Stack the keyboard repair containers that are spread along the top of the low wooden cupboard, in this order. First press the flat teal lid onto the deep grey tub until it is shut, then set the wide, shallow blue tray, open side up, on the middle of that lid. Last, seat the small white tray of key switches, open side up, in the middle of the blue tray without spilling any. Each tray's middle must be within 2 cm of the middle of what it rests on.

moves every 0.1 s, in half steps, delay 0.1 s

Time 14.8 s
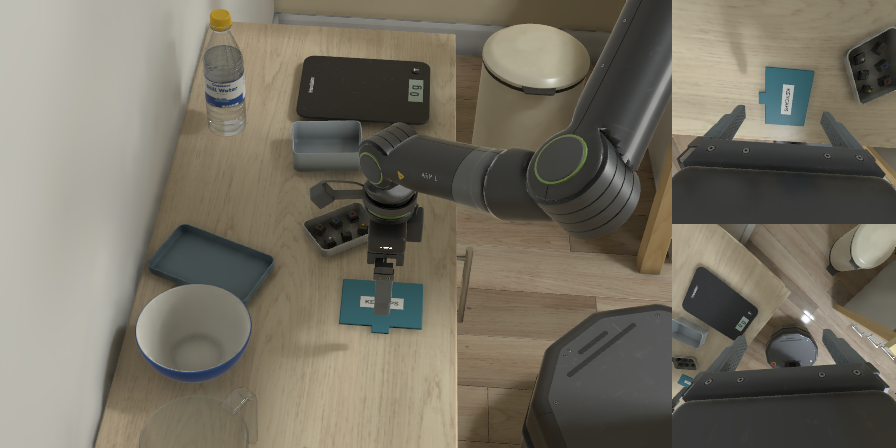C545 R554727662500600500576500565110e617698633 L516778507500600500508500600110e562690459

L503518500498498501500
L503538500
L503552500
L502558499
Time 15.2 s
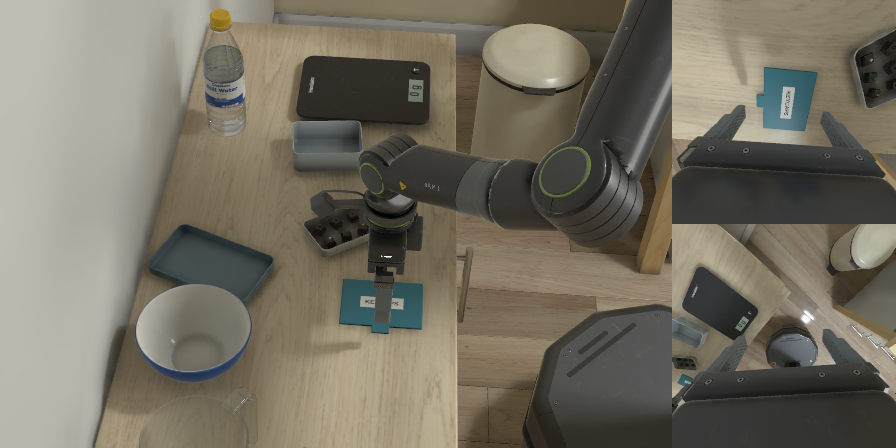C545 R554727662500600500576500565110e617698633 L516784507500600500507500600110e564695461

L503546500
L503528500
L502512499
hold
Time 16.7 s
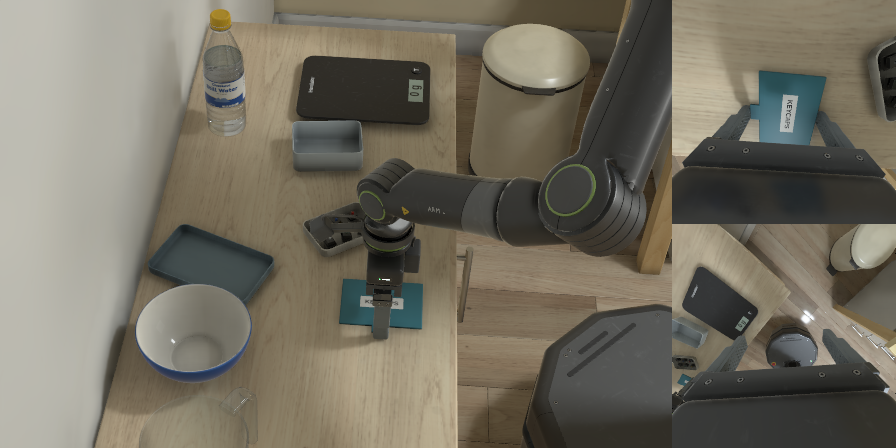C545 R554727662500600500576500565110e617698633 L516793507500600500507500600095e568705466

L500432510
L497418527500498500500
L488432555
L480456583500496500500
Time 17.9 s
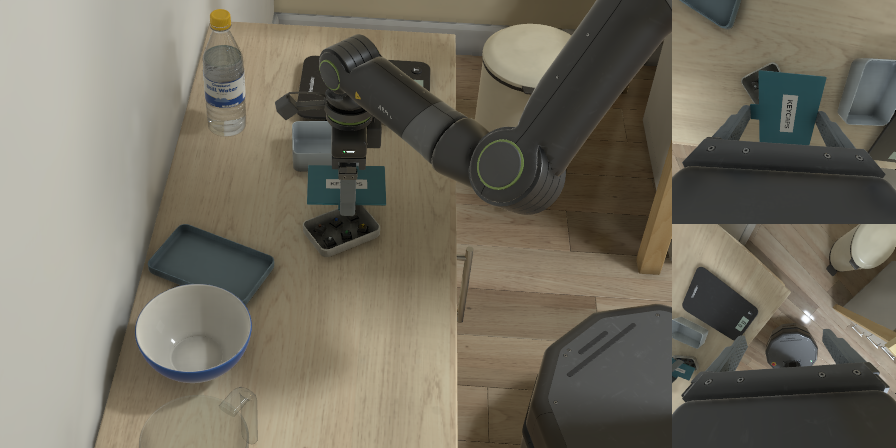C545 R554727662500600500576500565110e617698633 L503776552501600500500500600095e553719498

L476500598
L477500589500496500500
L483500566
L492498540501498502500
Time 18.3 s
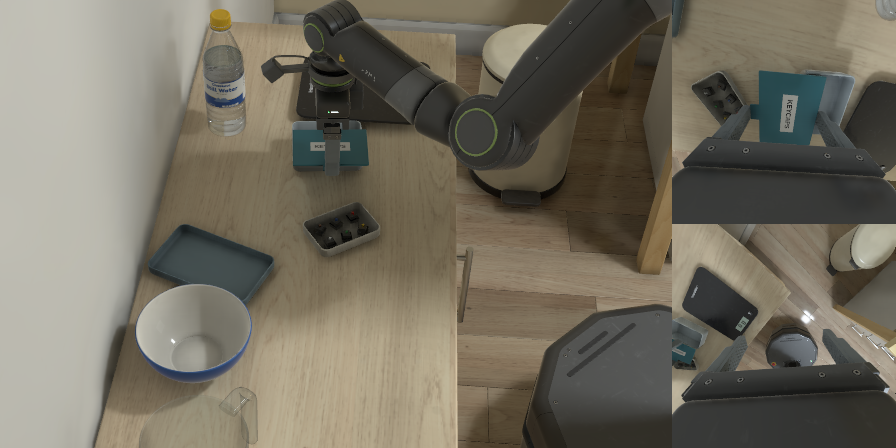C545 R554727662500600500576500565110e617698633 L498777571500600499497501600095e549724522

L498498518
L500498507
hold
hold
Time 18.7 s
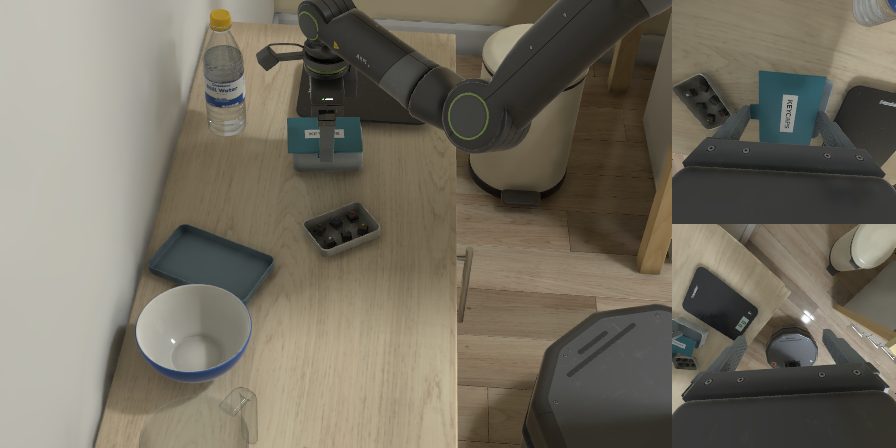C545 R554727662500600500576500565110e617699633 L496777579500600499495501600095e548723528

hold
L505502514
L508506526
L508512529
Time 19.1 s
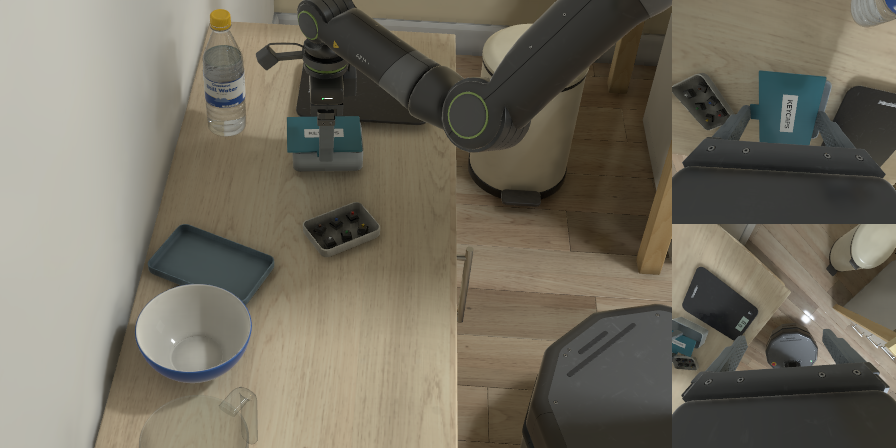C545 R554727662500600500576500565110e617698633 L496778581500600500495500600095e548724529

L507516524503500500500
L505516514
L502516503
L502516499
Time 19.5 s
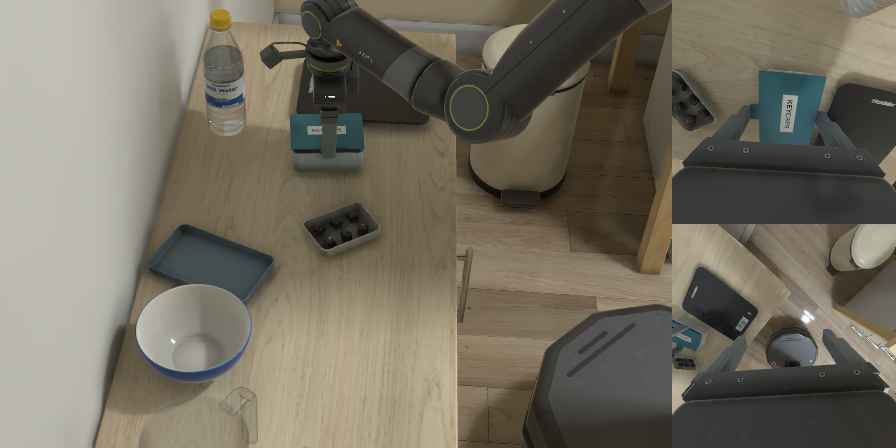C545 R554727662500600500576500565110e617698633 L497781586500600501495499600095e549724534

L503514500
L504516499
L504522499
hold
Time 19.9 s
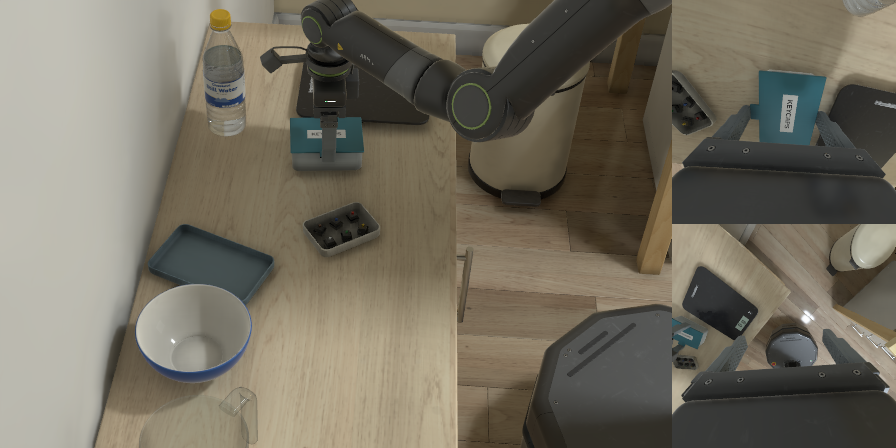C545 R555726661500600500576500565110e617698633 L496783586499600501496499600095e549724535

L503520498
hold
L503520498
L503518498499500498515
L503508498
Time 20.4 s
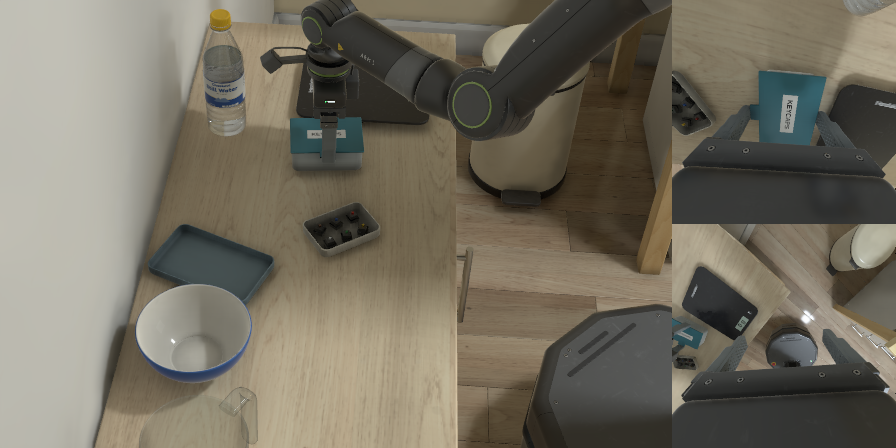C545 R555727662500600500576500565110e617698633 L496783586499600501496499600095e549724535

L503498498
L503496498
hold
hold
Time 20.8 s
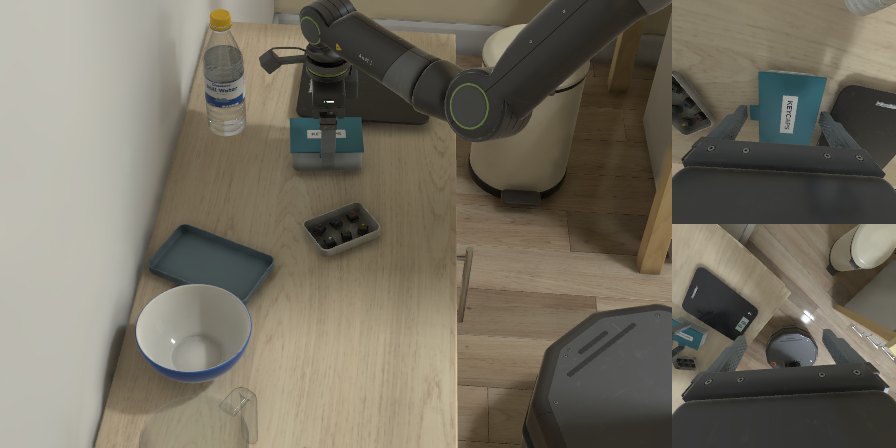C545 R554727662500600500576500565110e617698633 L496783586500600500496500600110e549725535

hold
hold
hold
hold
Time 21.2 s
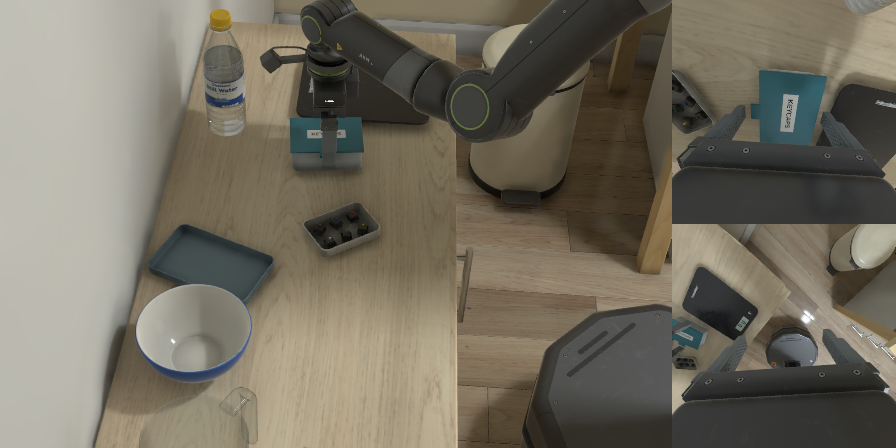C545 R555727662500600500576500565110e617699633 L497783586500600500496500600110e549725534

hold
hold
L504480499
L502462496
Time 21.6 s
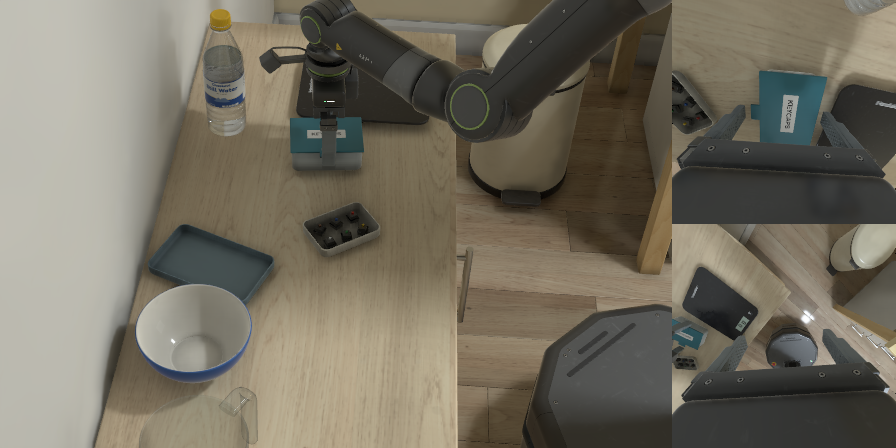C545 R554727662500600500576500565110e617698633 L497783586500600500496500600110e549724534

L491446484501504502500
L481442467501508504500
L464464442499512506500
L453490423500518507500
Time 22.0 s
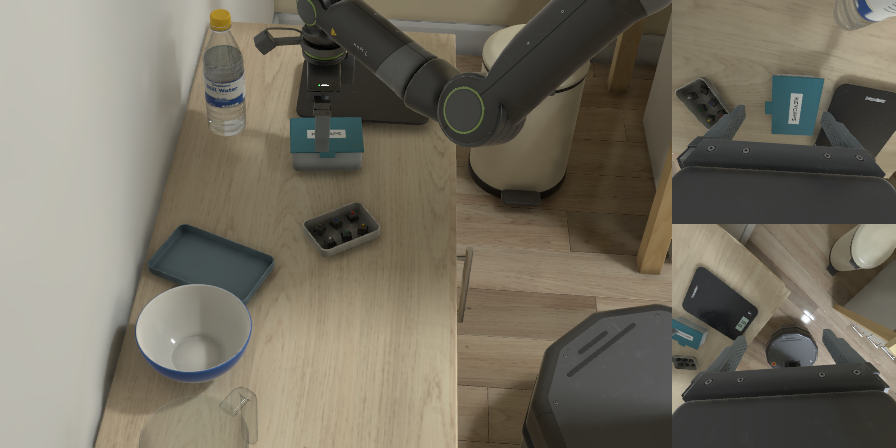C545 R554727662500600500576500565110e617698633 L493772581498600500500500600110e546722529

L447504415501520509500
L446508413501520509500
L444508414500520507500
L447506418501520509500
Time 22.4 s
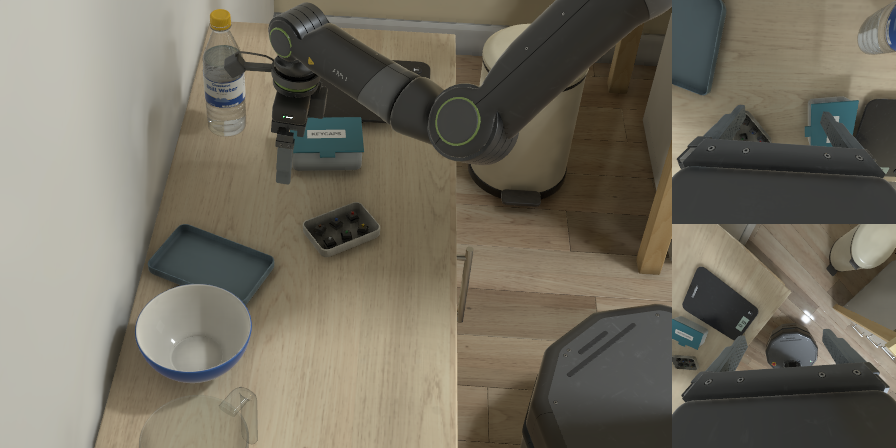C545 R554727662500600500576500565110e617698633 L482773564493600501513499599110e542717515

L448506416501520509500
L447506415501518509500
L446504416502518510500
L446504416502520510500
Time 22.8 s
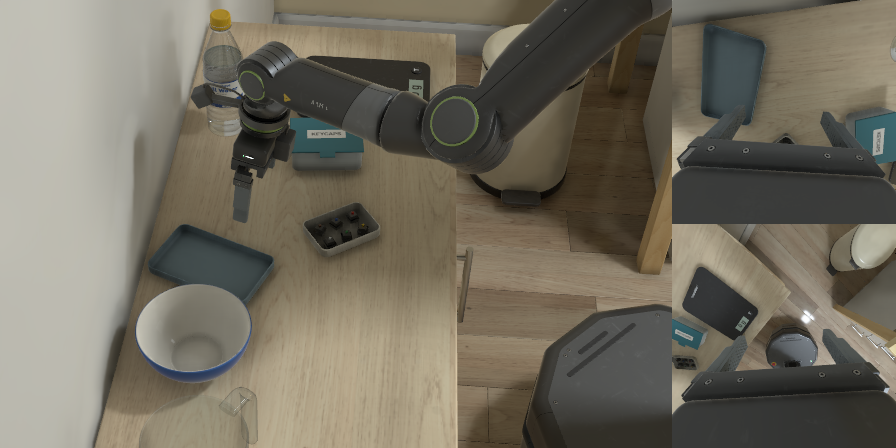C545 R554727662500600500576500565110e617699633 L469775544487599504529500596110e539710504

L451506420503518508500
L458504430503516508500
L470502450502512506500
L483500468501508504500
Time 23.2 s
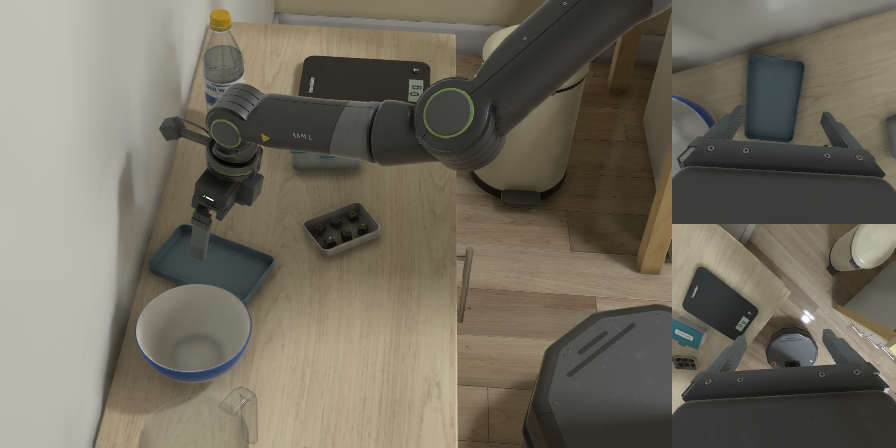C545 R554727662500600500576500565110e617699633 L458777527482598509542499591110e535704499

L493498483
hold
L502496499
hold
hold
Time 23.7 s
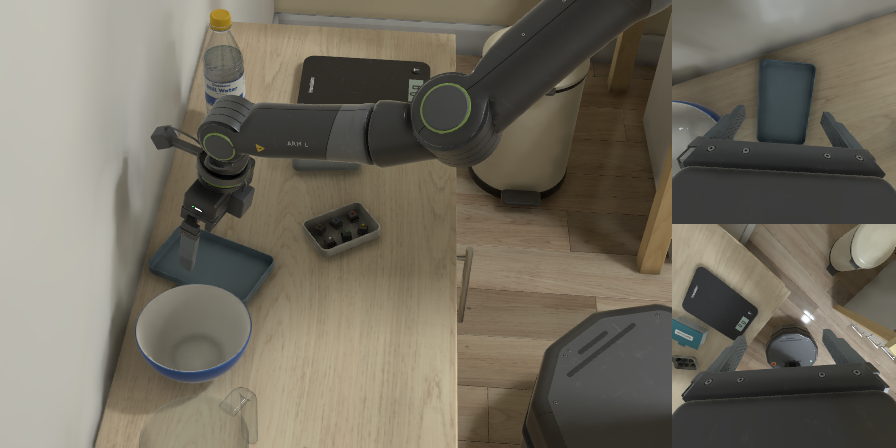C545 R554727662500600500576500565110e617699633 L455777524481598510544500590110e534702499

hold
hold
hold
L506496501
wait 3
L503510500500502500500
